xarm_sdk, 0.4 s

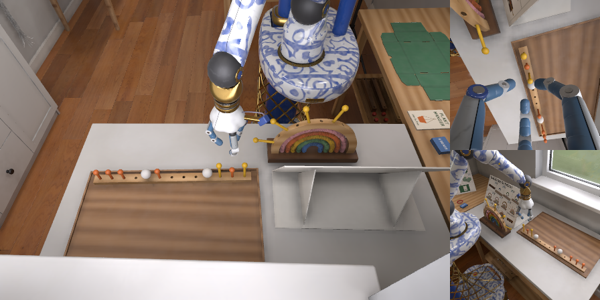R 446 -234 185, 0 0 -100, 74 -67 0, 38, tips 0 -27 146, 23 13 146, -24 14 146. Base. Camera 945 -197 836, -59 -6 -81, -4 100 -4
arm.set_servo_cartesian([446.1, -234.4, 184.7, -179.8, -0.1, 47.9])
arm.set_gripper_position(227)
arm.move_thumb(0.0, -27.0, 146.1)
arm.move_index(23.3, 13.3, 146.4)
arm.move_middle(-23.5, 13.5, 146.4)
base.move(0.0, 0.0, 0.0)

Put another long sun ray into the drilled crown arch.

arm.set_servo_cartesian([456.9, -271.0, 122.2, -180.4, 0.0, 48.0])
arm.move_thumb(0.0, -27.1, 146.1)
arm.move_index(22.8, 13.9, 146.4)
arm.move_middle(-23.6, 13.6, 146.4)
base.move(0.0, 0.1, 0.0)
